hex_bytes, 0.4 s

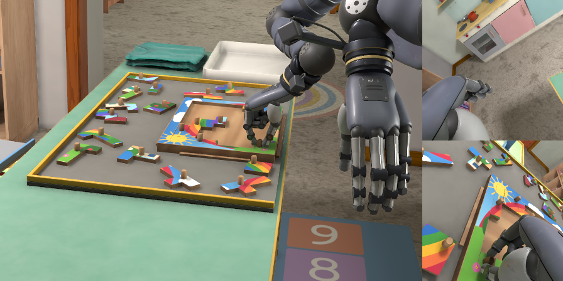R 135 549 1413, 3 100 5, -95 1 31, 1, tips 15 36 124, 15 61 126, 6 43 70, -10 40 63, -21 39 57. L 200 364 807, 0 100 0, -2 0 100, 96, tips 15 12 123, 21 -106 124, 4 -106 125, -13 -107 122, -28 -104 102. Base. Camera 595, 2 37 93, 100 -5 0

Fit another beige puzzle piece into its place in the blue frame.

80081C743800800800E337FE7958017F4862802800800800800800800800800800800800800800800800000800800800800800800800800800800800800800800800800800800
